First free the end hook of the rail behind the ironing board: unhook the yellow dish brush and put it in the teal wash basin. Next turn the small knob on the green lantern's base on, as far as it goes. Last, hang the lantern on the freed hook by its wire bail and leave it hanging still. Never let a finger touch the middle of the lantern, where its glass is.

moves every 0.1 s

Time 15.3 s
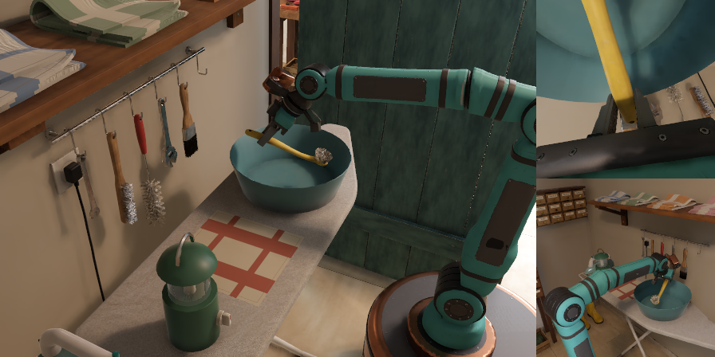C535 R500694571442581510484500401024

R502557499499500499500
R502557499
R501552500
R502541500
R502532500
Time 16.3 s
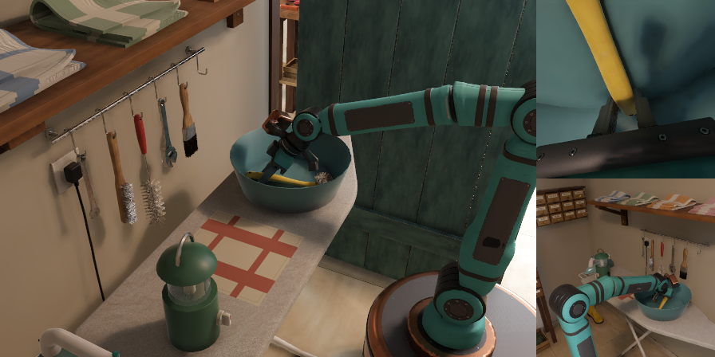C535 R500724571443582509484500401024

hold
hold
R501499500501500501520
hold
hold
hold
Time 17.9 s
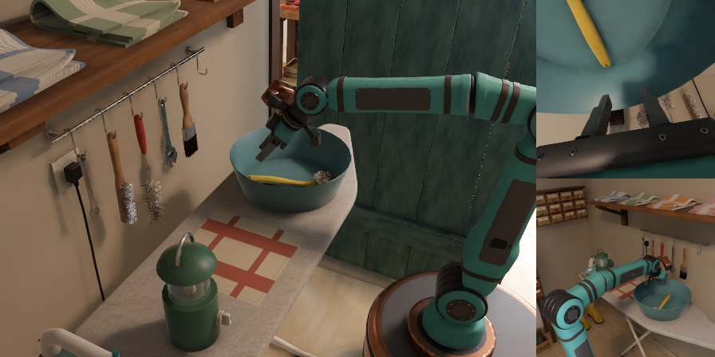C535 R500695559442581511484502401044

R498477438507501500500
R497490434508500500500
R497499433508500501500
R498503433508500501500
R498505433508500501500
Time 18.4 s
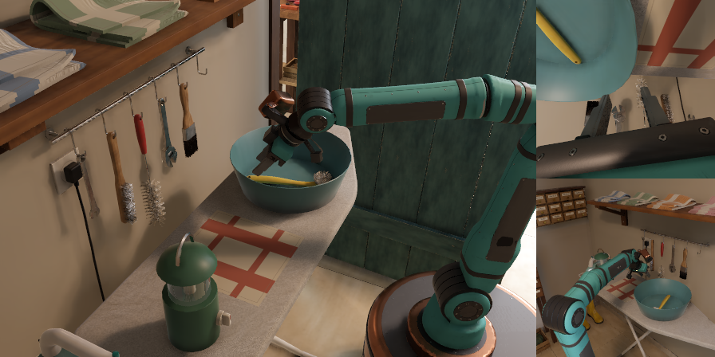C535 R498690532442579522483514403044

R498506432508500501500
R498506432509500501500
R498506432509500500500
R498506433509500500500
R498506433508500500500
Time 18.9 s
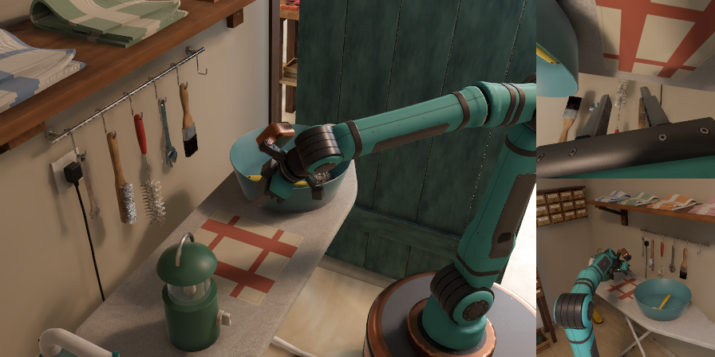C535 R497693503442575532482527405044

R498506433508500500500
R498506433508500500500
R497506433508500500500
R497506433509500501500
R497505433509500501500
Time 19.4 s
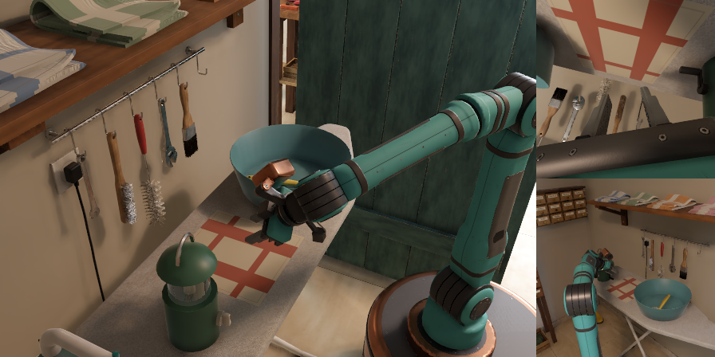C535 R495696475442570542481539410044

R498505433509500500500
R498506433509501500500
R498507433509501500500
R497508433509501501503
R496510434510500501500
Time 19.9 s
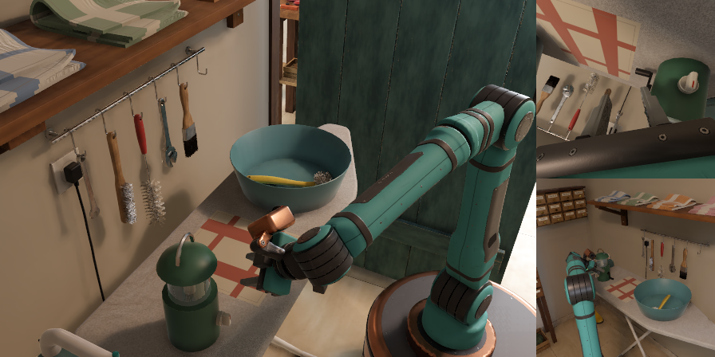C535 R494699447442563552480551416044

R496512438511500500506
R495515443511500500500
R495515454510501500500
R496513467508501501500
R498508482505500501500
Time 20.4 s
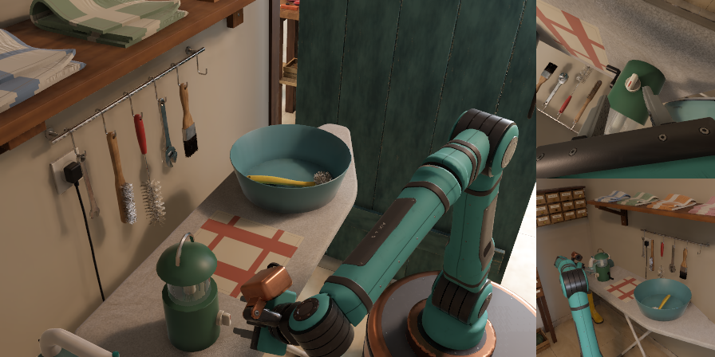C535 R492705424442554561479563425050

R499503493
R500500499501500500503
R501499501500500500500
hold
hold
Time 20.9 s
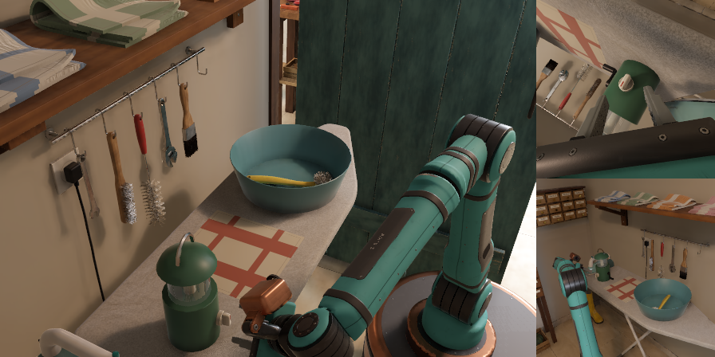C535 R491706421442552562479564426053

hold
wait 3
R499498502
R499498503
hold
hold
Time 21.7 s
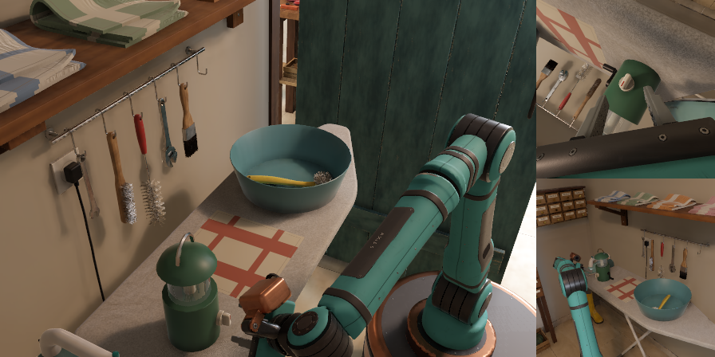C535 R491706422442552562479564426053

hold
R498502504
R495505508
R488511514
R483515519
R481517521
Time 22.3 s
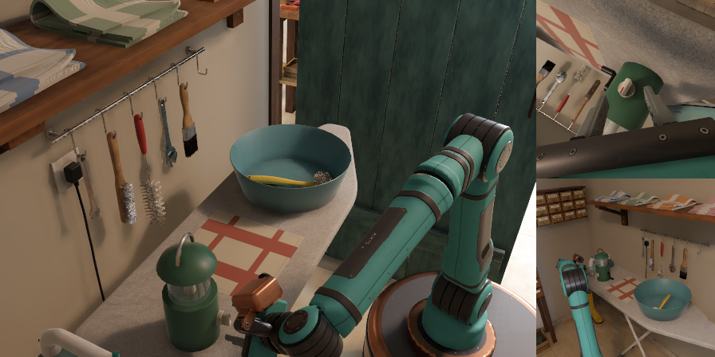C535 R488709425442552562479564426053

R483516520500500500495
R487512517
R491508512
R495503507
R498501504
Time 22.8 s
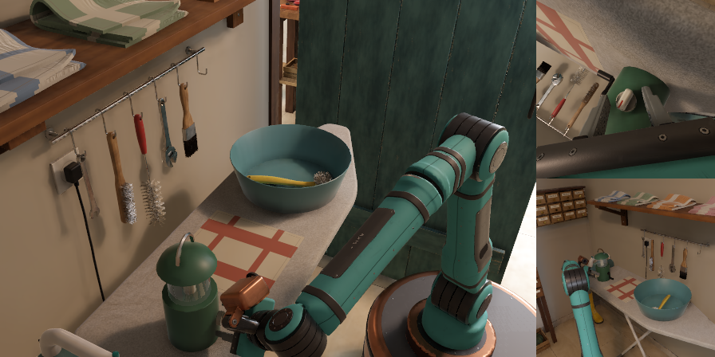C535 R482715431442552562479564426048

hold
R500499501500500500460
R501498501500500500460
R501498501500500500464
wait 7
R501499500498500501500
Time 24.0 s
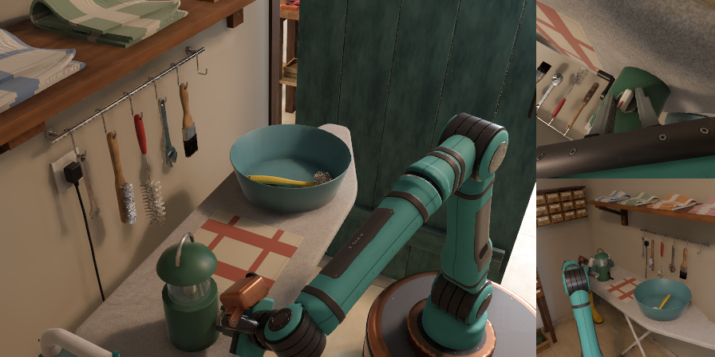C535 R482715432442552562479564426029

R501499500495500502500
R501499500490500503500
R501499500485500504500
R501499500481500505500
R501499500479500506500
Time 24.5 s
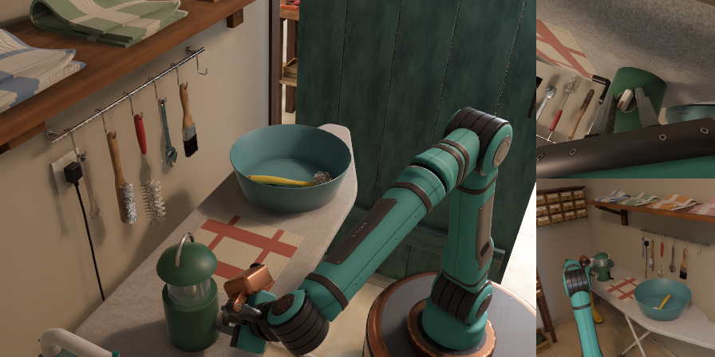C535 R482715431439558554477552418029

R501499499479500506500
R501499499479500506500
R501499499479500506500
R501499500478500506500
R501499500478500506500
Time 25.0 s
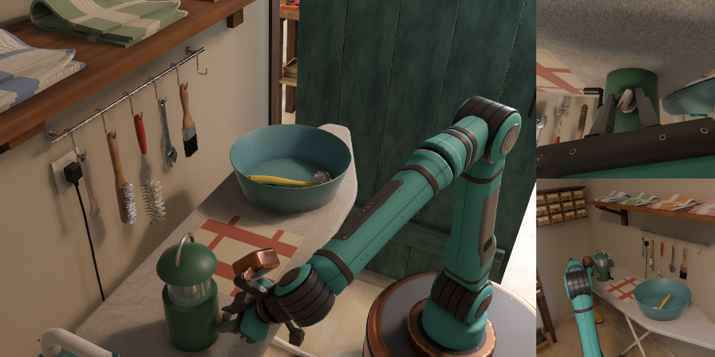C535 R482715431433567532474519405029

R501499500478500506500
R501498500478500506500
R501498500478501506500
R501498500478501506500
R501498500479501506500
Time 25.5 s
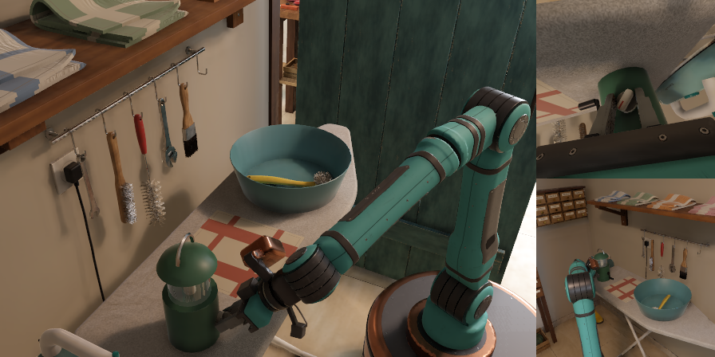C535 R482715430427568510474486405029

R501498500479501506500
R501498500479501506500
R501498500479501506500
R501498501481501505500
R501498501485501504500
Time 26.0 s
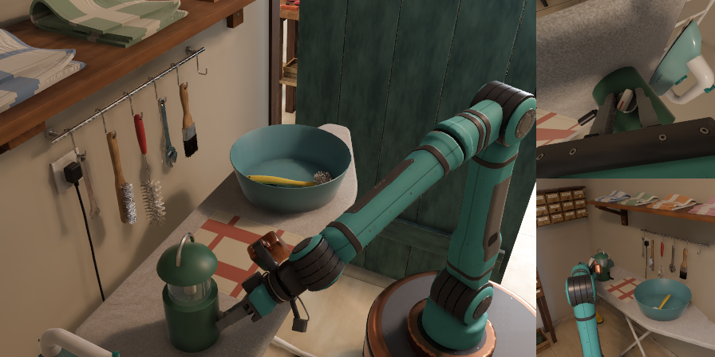C535 R482715429422562493476460412029

R500498501488500503500
hold
hold
hold
hold
R501498501498501500521
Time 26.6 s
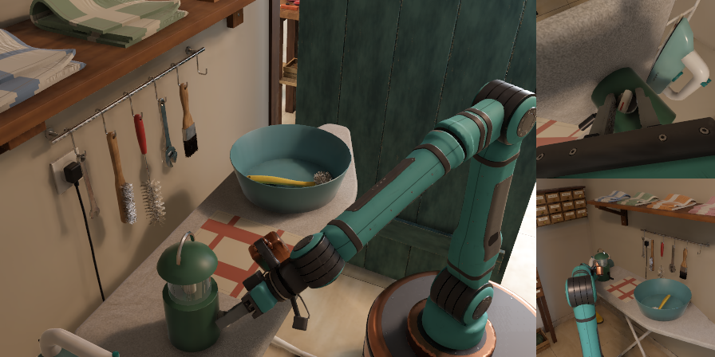C535 R482715429421560487477451416029

hold
hold
R500499501
R503497501500500501500
R507493502
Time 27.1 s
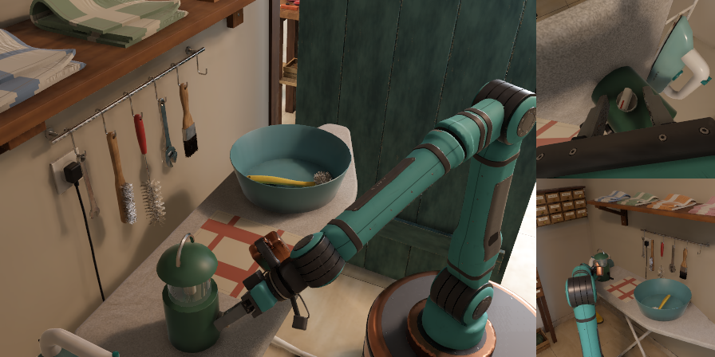C535 R482715430420559487476450417050

R513483503502500500507
R516469504506500498500
R512456503511499495513
R504447502516499493500
R496442501519499492514
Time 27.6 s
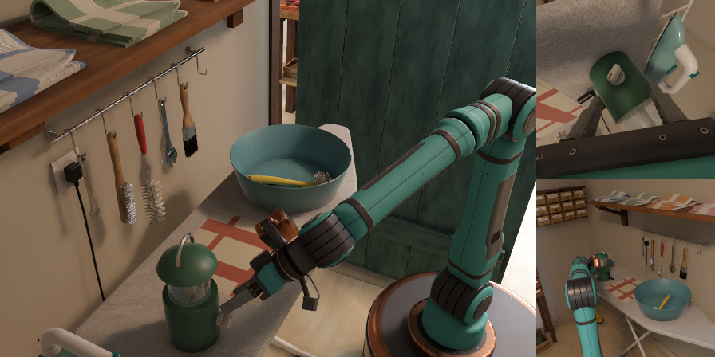C535 R486700431424564495475463411080

R491441501521499491500
R489439501521499491517
R486438502521500492500
R482440504518500493500
R477444506514500495500
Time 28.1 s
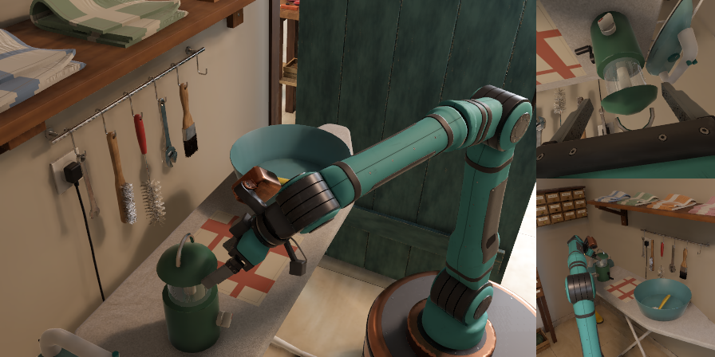C535 R481677431432572513473491404102

R476455507509500497500
R479468507505500499500
R485481506
hold
hold
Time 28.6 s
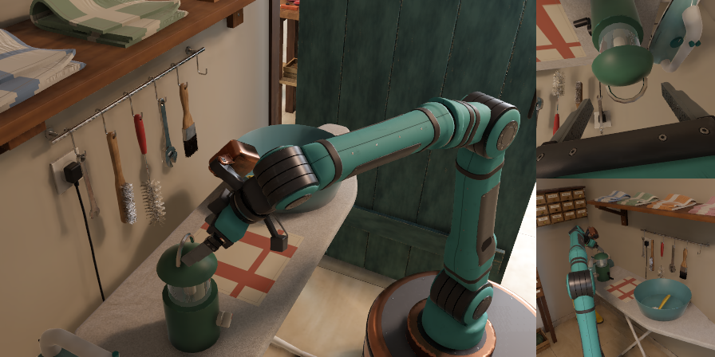C535 R473664433434573519473500404102

R500498501
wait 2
R496504502
R491509504
R484517506
R480521507500500500496
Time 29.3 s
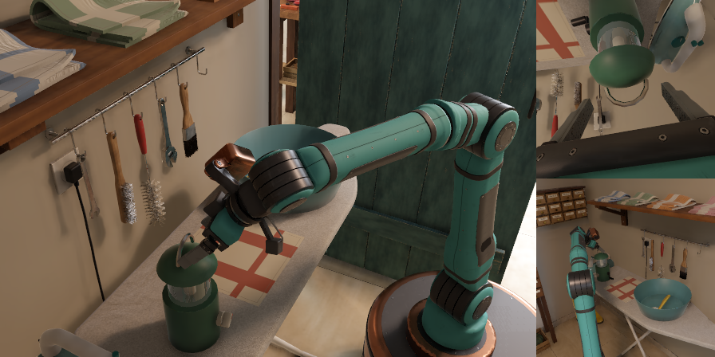C535 R470667434434573519473500404102

R481520507
R485515506
hold
R497503502
R500500501
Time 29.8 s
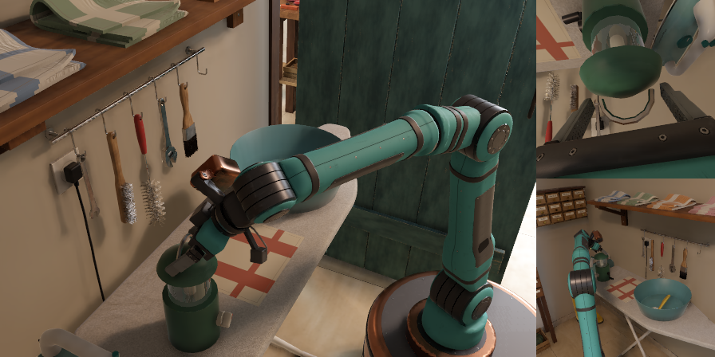C535 R464673435434573519473500404098

R501499501500500500460
R501499501500500500460
R501498501499500500460
R501499501499500500490
R501499501499500500490
R501499501499500500490
hold
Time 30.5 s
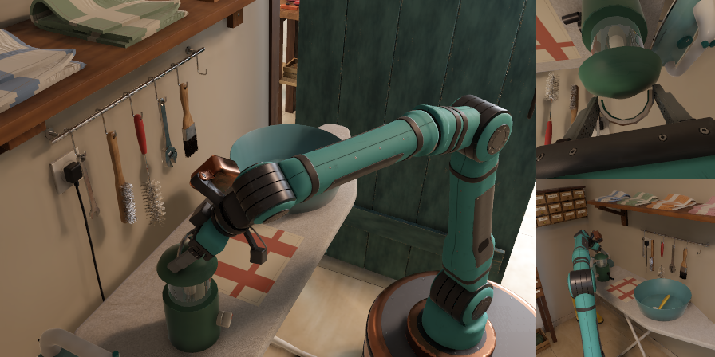C535 R464674435434573519473500404077

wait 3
R501496505
R501492509500500501500
R502485518
R503477527501500502500
R506468538500499503500
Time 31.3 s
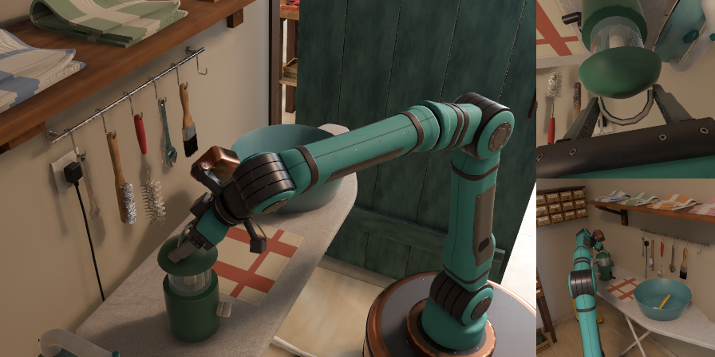C535 R464671440434572519473501404077

R508461548500498504500
R509461558501497504500
R508463563501497504500
R507468566500497504500
R507471568500497504500
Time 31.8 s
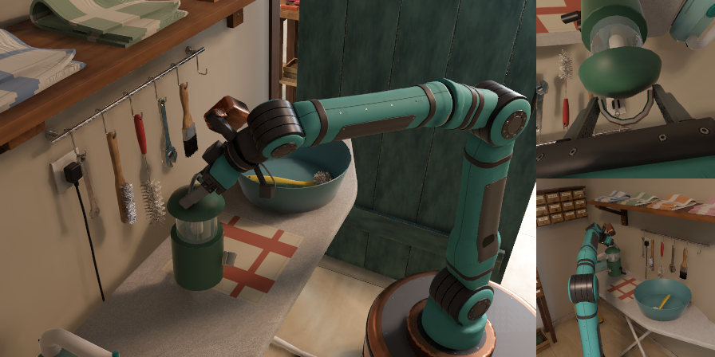C535 R467657465429569516477499403077

R508474569501497504500
R508476569501497504500
R508477569501498504500
R508479570501499504500
R508481571501500504500
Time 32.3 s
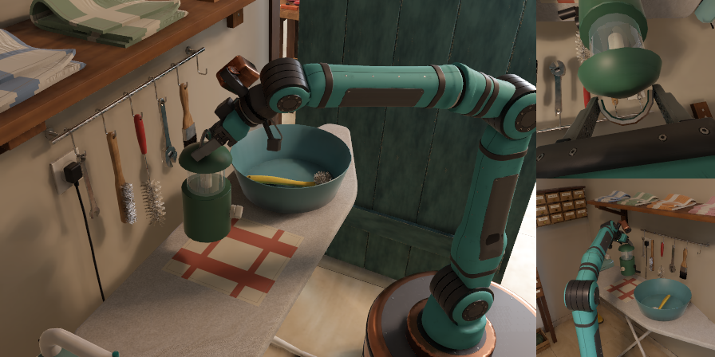C535 R469649491426566514481499402077

R507482571501501504500
R506484572501502504500
R506484572501503505500
R506485572501504505500
R507486572501505505500
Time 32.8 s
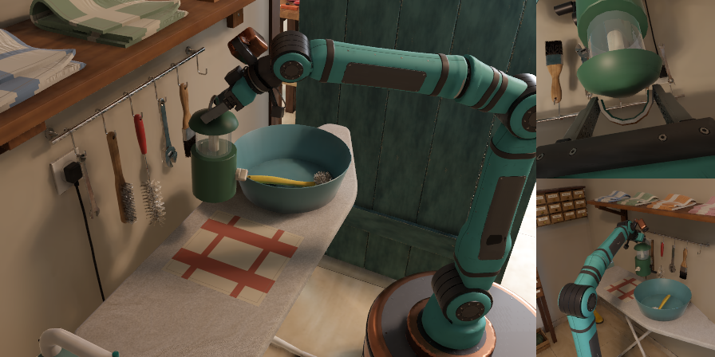C535 R472644525423561517478499402077

R506488572502506505500
R507490573501507505500
R506491573501507504500
R507492573501507503500
R506493573501507503500
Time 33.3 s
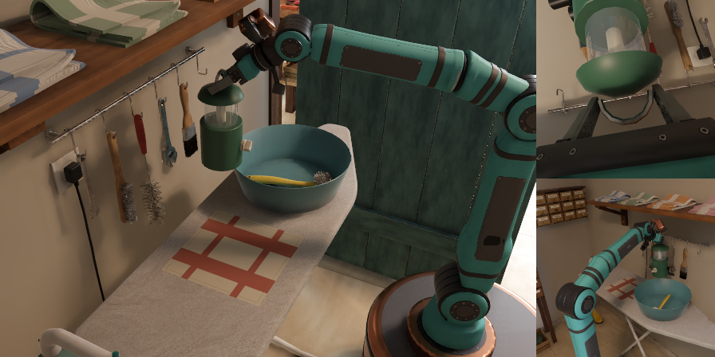C535 R474641556422558525470500405077

R506494572501507503500
R506494572500506503500
R505494572501505502500
R505495572500504501500
R504497570
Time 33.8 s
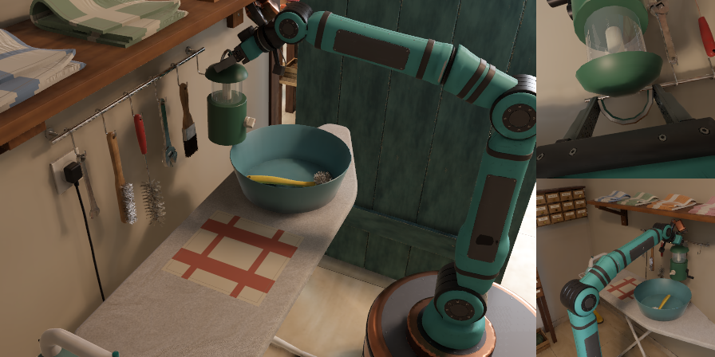C535 R475640586423556530463500407077

R504499564499501500500
R505501556500501498500
R505506547499500497500
R504512539499500496500
R503520532498500495500
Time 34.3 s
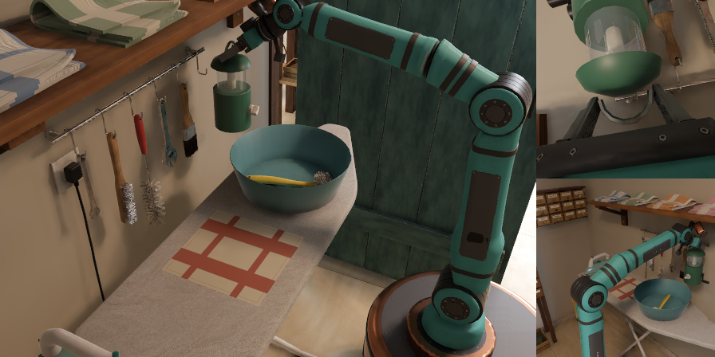C535 R476643607425559530463500407077

R501527526498500494500
R497531518498500494500
R493531510497500494500
R488527500498499495500
R483521491498499495500
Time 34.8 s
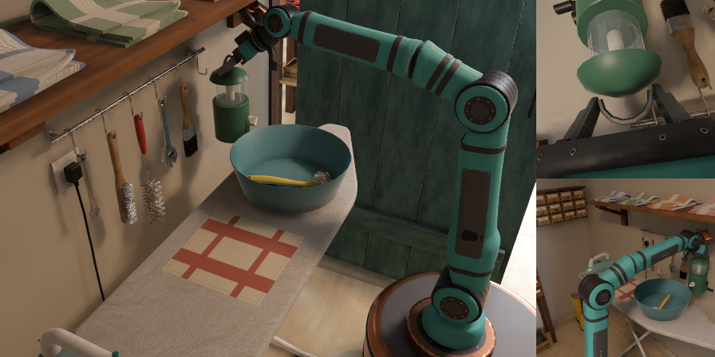C535 R473658614431567527463500407077

R479513484498499496500
R478506481498500496500
R481501482
R487499486
R494496491500500500500
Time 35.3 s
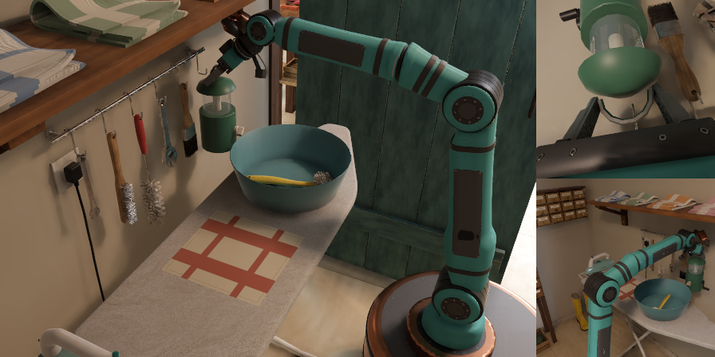C535 R465662608434571525464500407077

hold
hold
R502496499500500500500
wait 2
R499495501500501500500
R495495502500502500500
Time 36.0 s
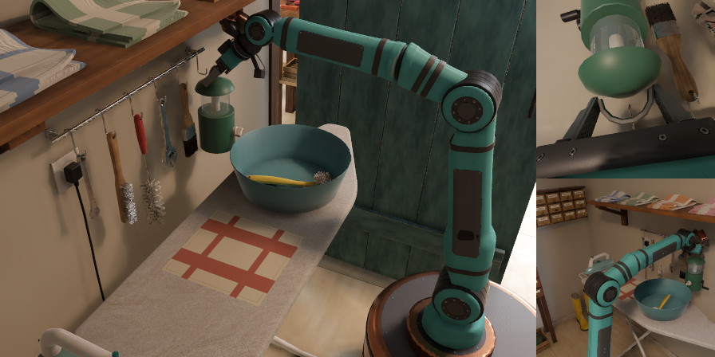C535 R464662608435571525463500407077

R489495504500504501500
R485495505501505501500
R485496505501506501500
R487499504500505500500
R492505502
